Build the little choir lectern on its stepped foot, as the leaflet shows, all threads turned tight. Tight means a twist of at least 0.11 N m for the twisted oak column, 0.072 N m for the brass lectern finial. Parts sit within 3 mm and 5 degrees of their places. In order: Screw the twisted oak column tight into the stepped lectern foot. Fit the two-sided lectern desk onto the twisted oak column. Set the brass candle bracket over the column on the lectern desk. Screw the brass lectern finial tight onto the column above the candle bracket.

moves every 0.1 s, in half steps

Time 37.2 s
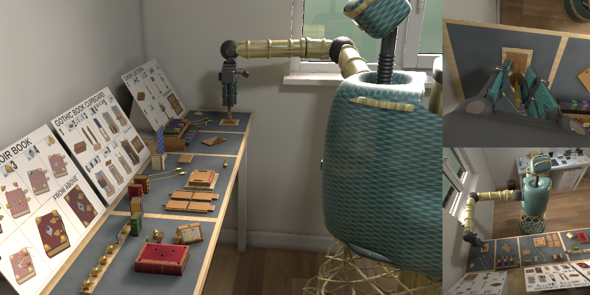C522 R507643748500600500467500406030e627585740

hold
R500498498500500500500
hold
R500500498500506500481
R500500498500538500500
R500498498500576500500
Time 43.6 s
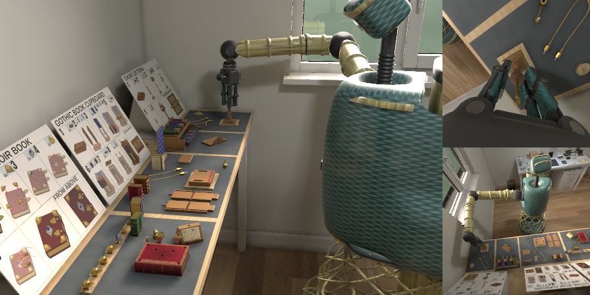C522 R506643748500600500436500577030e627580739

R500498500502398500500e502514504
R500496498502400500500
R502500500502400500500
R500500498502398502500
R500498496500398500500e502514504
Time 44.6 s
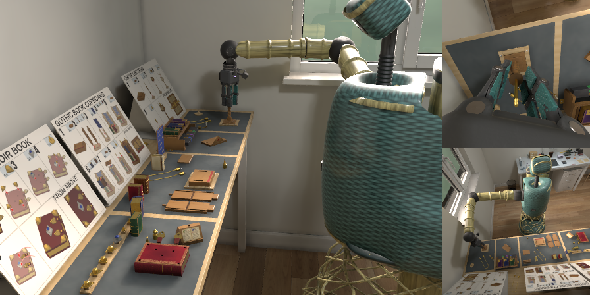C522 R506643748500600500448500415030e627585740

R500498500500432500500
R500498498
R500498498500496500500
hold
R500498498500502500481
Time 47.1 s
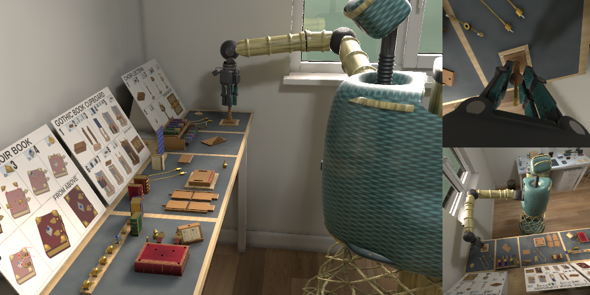C522 R506643748500600501572500569023e627575737

R500502498498602500500
R500502498498602500500e498486494
R500502496498602500500
R500502498498602500500e498486494
R500502498498602498500
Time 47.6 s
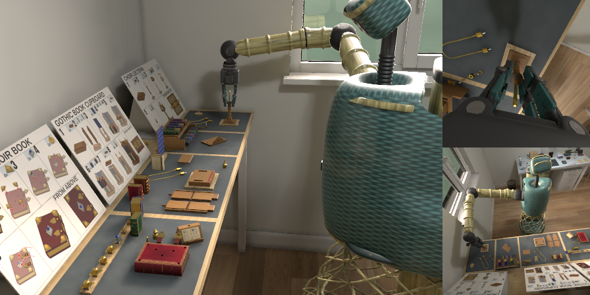C522 R506643748500600500598500481023e626571735

R500502498498604498500e496484494
R500502498500606498500
R500502498500606500500e495478490
R500502496498606500500
R500502498498578500500e495484492
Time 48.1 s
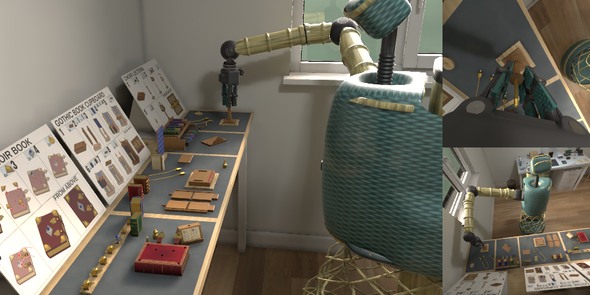C522 R507643748499600500540500408023e625565733

R500502498500536498500
hold
R500502498500500500500
R500498498500500500500
hold
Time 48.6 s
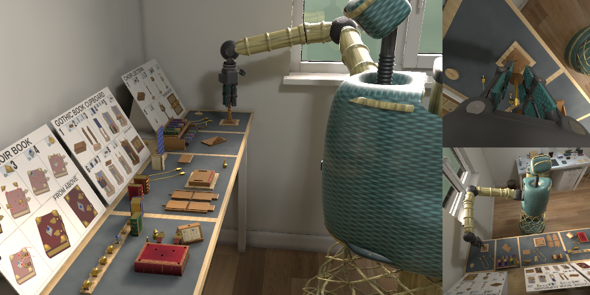C522 R507643748500600500532500405022e625564732

hold
hold
hold
R500500498500456500510e505526512
R500500498500412500507
R500502500500396500500e507530513
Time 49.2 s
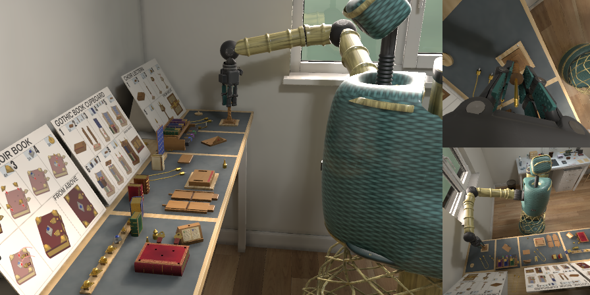C522 R507643748500600500560500420022e625567734

R500502498502394500500
R500502498502394500500e505524510
R500502500500396500500
R500500500500396502500e505520508
R500496500502396502500
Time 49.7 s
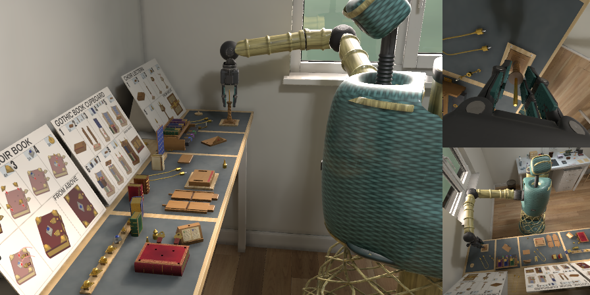C522 R506643748500600500600500505030e626573736

R500498498502396500500e502518506
R500500498502396500500
R500500500502396500500e502516506
R500498500502396500500
R500498498502396500500e500516506
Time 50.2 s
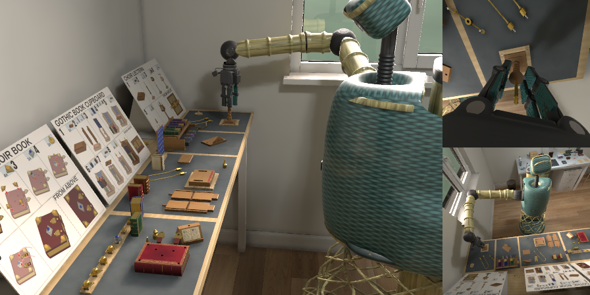C522 R507643748500600500551500586030e627577737

R500498498500394500500
R500500498500396500500
R500498500502396500500e502514504
R500496498502396502500
R500500500502396500500
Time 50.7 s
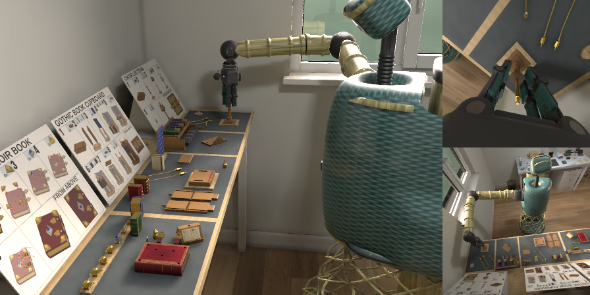C522 R506643748500600500457500590030e627580739

R500500500502396500500e500512504
R500498498502396500500
R502498498500396500500
R500498498500394500500e500514504
R498500498502396500500
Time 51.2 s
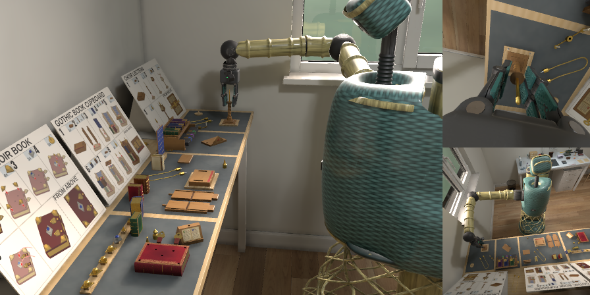C522 R507643748500600500401500514030e627583739

R500500500502396500500
R502498498502398500500e502508502
R500498498500430500500
R500500500500472500500
hold
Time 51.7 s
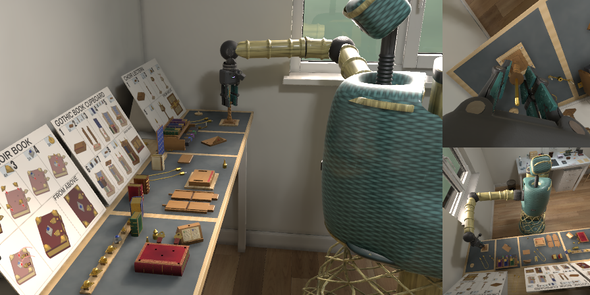C522 R506643748500600500415500447030e627585740

hold
R500498498500542500481
R500500498500586500500e502498500
R500498498500602500500
R500500498498602500500
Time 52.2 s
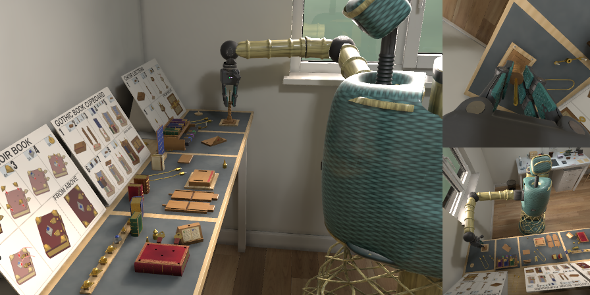C522 R507643748500600500400500494022e627584740

R500498498498600500500
R500498498500600500500e500494498
R500500498500602500500
R500500498498602500500
R500498498498602500500e498488496
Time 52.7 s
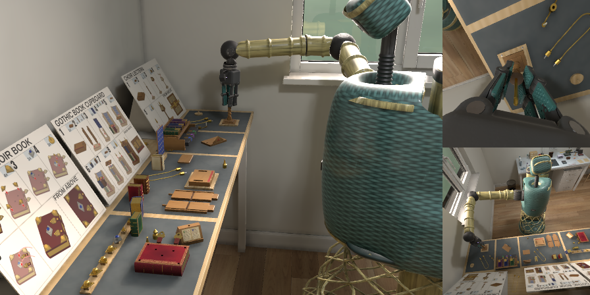C522 R507643748500600500437500578022e628581739

R500500498498602498500
R500500498498600498500e498488496
R500500498500602500500
R500500498500602500500e500492498
R500500498498598500500
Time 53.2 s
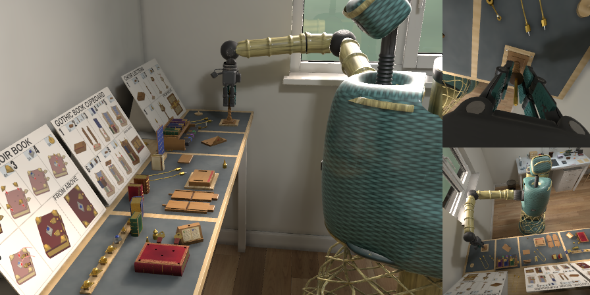C522 R506643748500600501528500596022e627578738

R500500498498584500500
R500500498498568498500e498492496
R500500498500560498500
R500500498500560500500
R500500498500560500500e500494498
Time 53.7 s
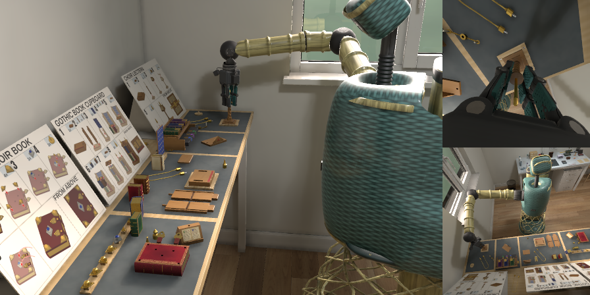C522 R506643748500600500581500558022e627575737

R500500498498560500500
R500500498498560500500
R500500498500560500500
R502500498500558500500e500494498
R500500498498558500500
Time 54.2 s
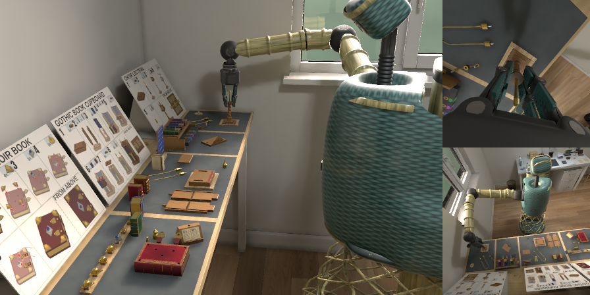C522 R506643748500600501600500506022e627573736

R500500498498560500500
R500500498498560498500e496490496
R500500496500560498500
R500500498500558500500e498490496
R500498498500500500500
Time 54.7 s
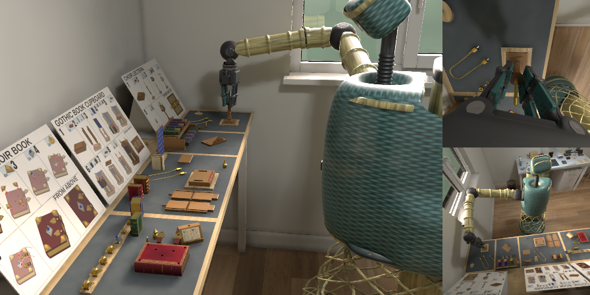C522 R506643748500600500588501452022e626570735

hold
hold
hold
hold
R500500500500506500500
R500500498500540500500
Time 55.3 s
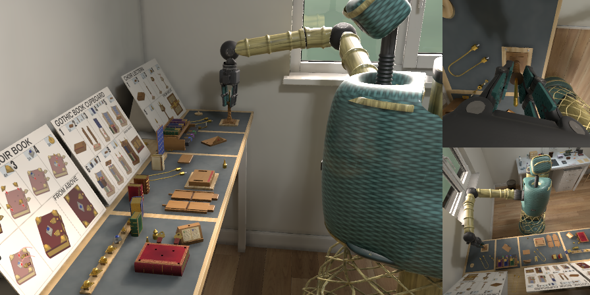C522 R506643748500600500592500460022e626570735

R500500498500572500500e498490496
R500500498500558500500
hold
hold
hold
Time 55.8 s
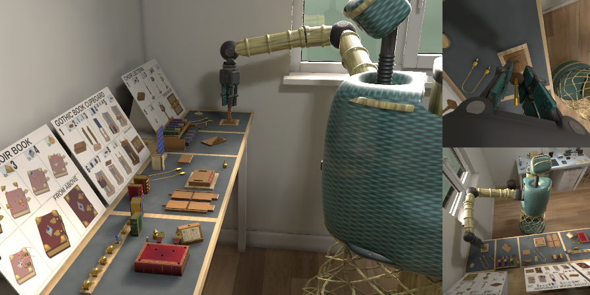C522 R506643748500600500572500430022e626568734

R500500498500520500500
R500500498500536500500
R500500498500528500500
hold
hold
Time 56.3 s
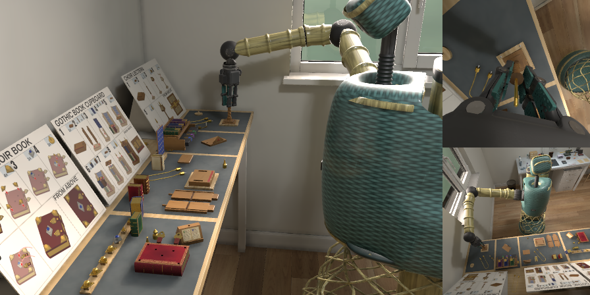C522 R506643748500600501559501419022e625567734

R500498498500514500500
R500498498500522500500
R500498498500518500500e500502500
hold
hold
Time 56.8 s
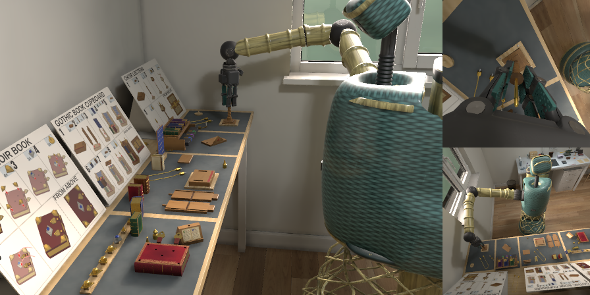C522 R506643748500600501550501413022e625567733

hold
R500500498500510500500
R500500498500518500500
R500500498500514500500
hold
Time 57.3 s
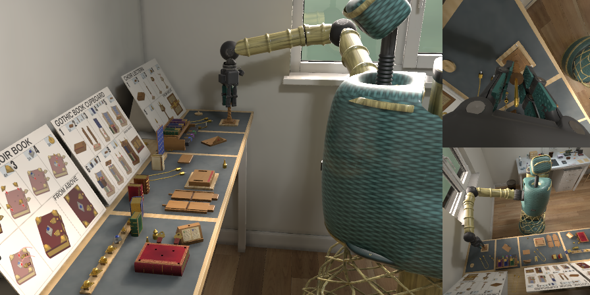C522 R506643748500600501543501410022e625566733

hold
R500498498500502500510
R500498498500502500508
hold
hold
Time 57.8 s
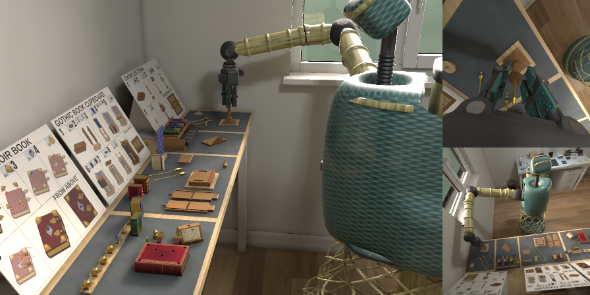C522 R506643748500600501542501409030e625566733

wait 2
R500490498500500500540
R500476498500500500540
R500458496500500500540
R499444492500498500530e503484494
R498432480500488500500e505484494
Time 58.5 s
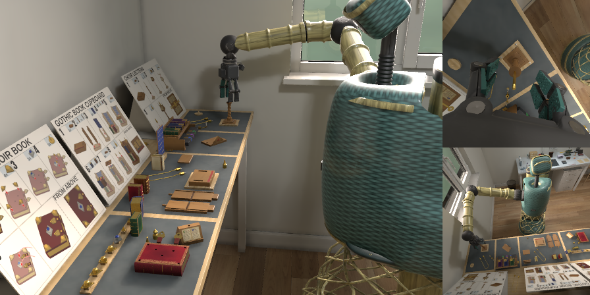C522 R506635747499600500542501409076e626563732

R495428468500476502500e505482492
R492436449502458504500e509484493
R490450431505446508500e512490495
R489468413505440510500e512494497
R488486403507438509500e508500499
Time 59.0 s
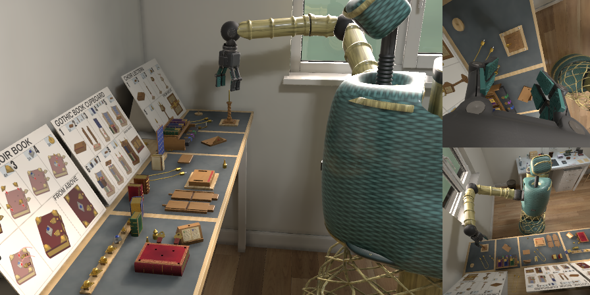C522 R504620732494600502574506433076e629560730

R485500393509438509500e502500500
R485508389509438511500e498500500
R485512389509440511500e492498501
R485512391511440511500e486496497
R485514389513440509500e480492496
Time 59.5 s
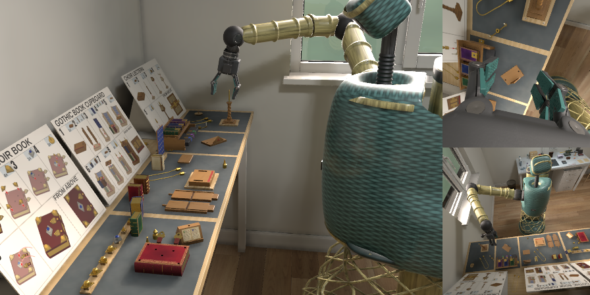C522 R500622703483598505597518486076e627559730

R485514389513440509500e471490492
R485512389515440509500e465484489
R487514391515440507500e459482485
R485514389514440505500e453480484
R485514389516440505500e444478481
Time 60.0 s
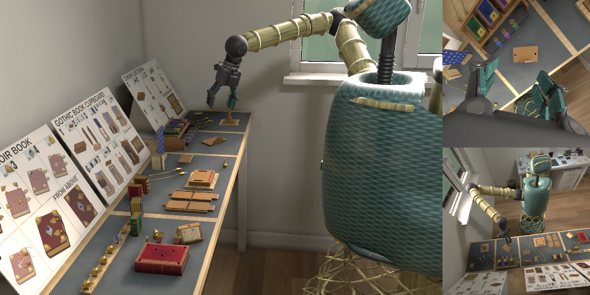C522 R496626673473596507588521543076e617554726

R485514389516440503500e440476477
R485514389516440503500e433476471
R485514389516442501500e429478468
R485514391514442499500e425478464
R485514389514440497500e422480460
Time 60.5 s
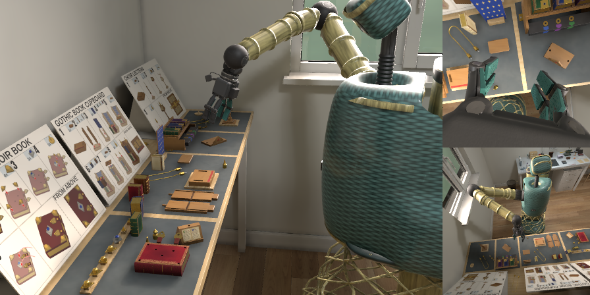C522 R492630644469595506551511585076e598547718

R485514389514440497500e420484458
R487514391512440497500e418490457
R485514391512440495500e416492455
R485514391509440493500e414500451
R485514389507440493500e414506451
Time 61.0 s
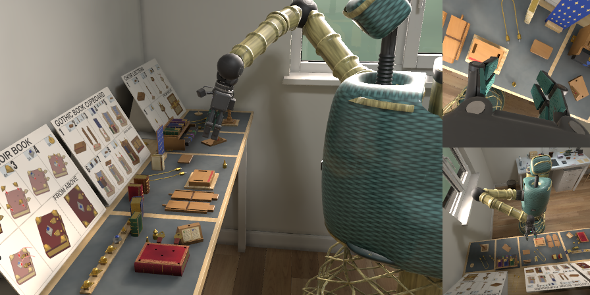C522 R488633614473596501498499600076e575543705

R487514389505440494500e414512451
R487514391505440494500e414520451
R485514391503438494500e416528451
R485514391501438492500e416534449
R485514391497438492500e416542449
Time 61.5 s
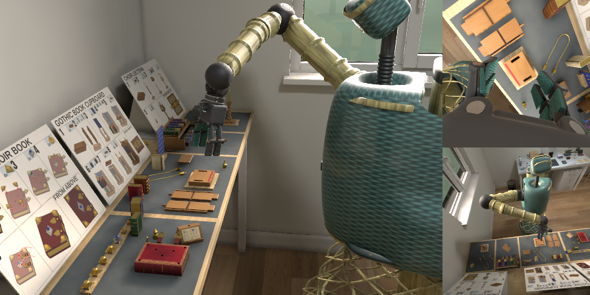C522 R484637584482598492443496582076e552548691

R485514391495438492500e418548449
R485514391496438494500e417554445
R487514391494440497500e421560444
R487514391490440497500e425566444
R485514391488438497500e427570440
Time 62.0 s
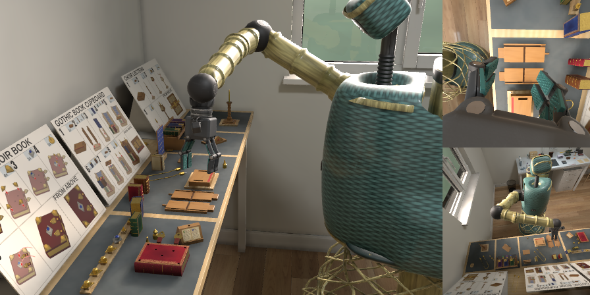C522 R480641555496598481407504537076e530563675

R485514391486438499500e430572435
R487514391486440501500e436572433
R488512399486444503500e444568432
R486510405484448503500e453564436
R489510421486458505500e463554445
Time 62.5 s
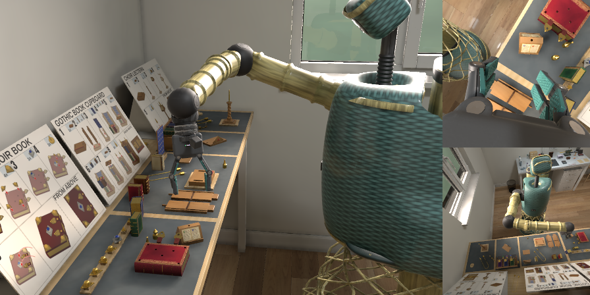C522 R476644526510595470402505482076e513581657

R493508436488466505500e472544454
R494506456492476505500e483528469
R496504472494486504500e491518483
R499502488
hold
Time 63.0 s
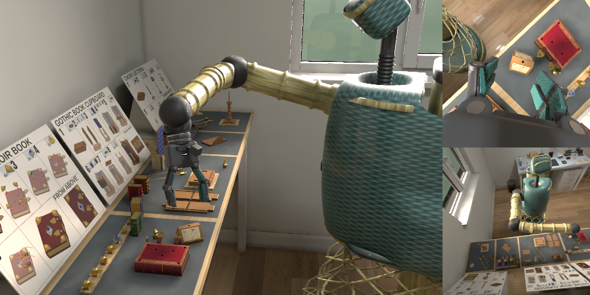C522 R475646515514593467407500462076e509588649

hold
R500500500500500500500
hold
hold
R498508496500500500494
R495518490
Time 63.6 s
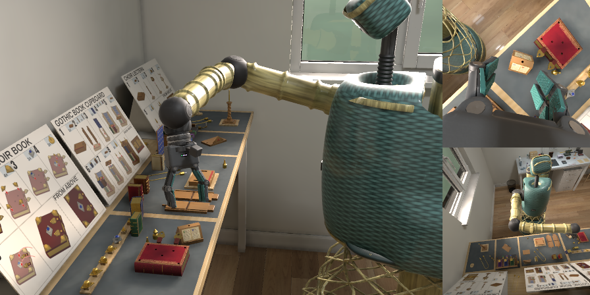C522 R475647515514593467407500462072e508589648

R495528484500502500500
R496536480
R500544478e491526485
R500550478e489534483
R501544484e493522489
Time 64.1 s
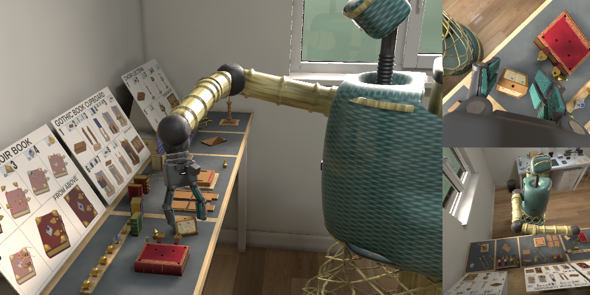C522 R474658510514593467407500463070e506594644

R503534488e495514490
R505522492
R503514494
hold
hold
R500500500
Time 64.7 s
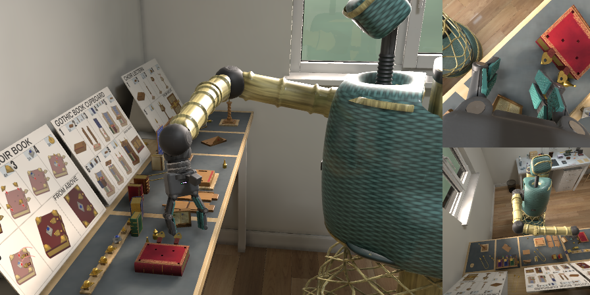C522 R475663508513593467407500463070e505596642

hold
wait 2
R498488504
R497476508
R495462514
R495456516e507484517
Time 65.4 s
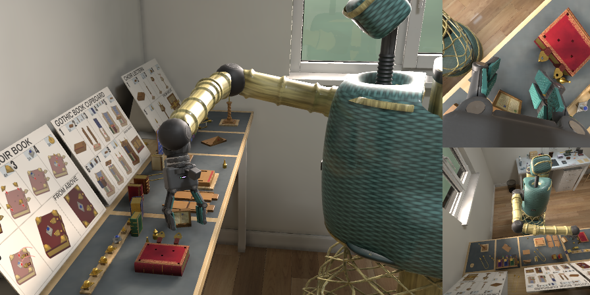C522 R474658510513593467407500463070e506593643

R493452517498502500500e507484517
R493452517e507482515
R495458516e507482511
R497472510e504488506
R498486504
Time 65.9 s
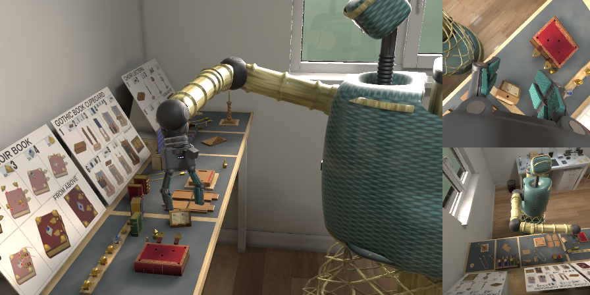C522 R473647514513593466407500464070e508589647

hold
R500500500
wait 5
R500500500
hold
hold
R497500510500502500500
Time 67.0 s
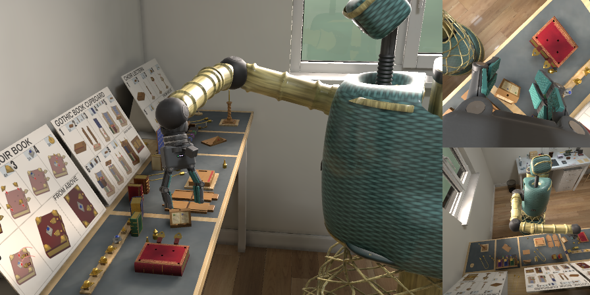C522 R472646514513593466407500464070e508589647

R494500523500506500500
R491500537500512500500
R490500547502516500500e513494541
R486506551502522500500
R484514553500524500500
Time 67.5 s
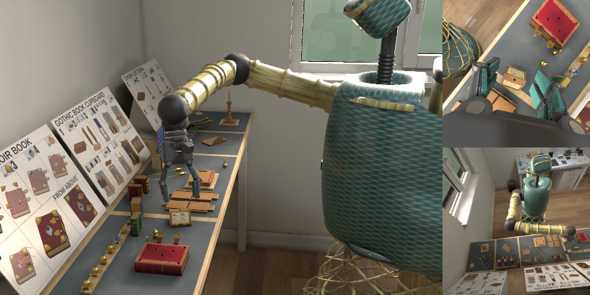C522 R469648525508593465402500479070e511587656

R490526545500520500500
R492536529500514500500
R495544512e499522510
R498546500e494526500
R499542492e491522491
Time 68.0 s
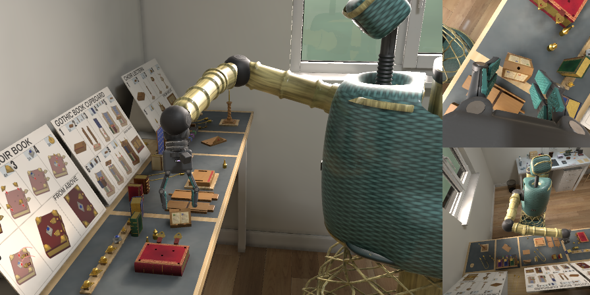C522 R468658531505593464401500487070e513590662

R501534488e491516487
R501524490e493512489
R502514496
hold
R500500500
hold
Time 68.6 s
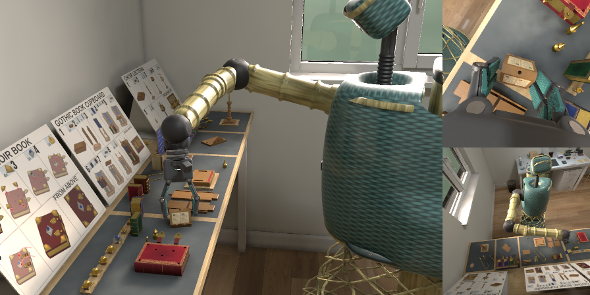C522 R468663529505593464401500487070e512593661

hold
hold
R500500500500500500479
hold
hold
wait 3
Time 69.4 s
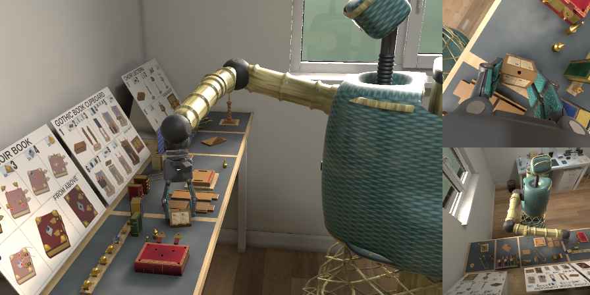C522 R468663529505593464401500487058e512593661

hold
hold
R500488500
R500476500
R503462508
R503452518502502500500e511478517
